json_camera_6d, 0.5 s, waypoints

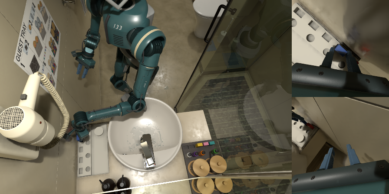R -400 -141 1076, -44 79 43, -79 -57 24, 35. L -387 230 1016, -32 59 75, -61 -73 31, 34. Base. Camera 1912, 3 -42 -91
{"right": {"position": [-0.400, -0.141, 1.076], "rotation": [-0.436, 0.233, -0.869, -0.786, -0.570, 0.241], "gripper": 0.035}, "left": {"position": [-0.387, 0.230, 1.016], "rotation": [-0.723, 0.361, -0.590, -0.614, -0.726, 0.309], "gripper": 0.034}, "base": [0.000, 0.000, 0.000]}

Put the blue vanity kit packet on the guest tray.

{"right": {"position": [-0.400, -0.141, 1.076], "rotation": [-0.436, 0.233, -0.869, -0.786, -0.570, 0.241], "gripper": 0.035}, "left": {"position": [-0.321, 0.179, 0.969], "rotation": [-0.698, 0.391, -0.601, -0.648, -0.702, 0.296], "gripper": 0.030}, "base": [0.000, 0.000, 0.000]}
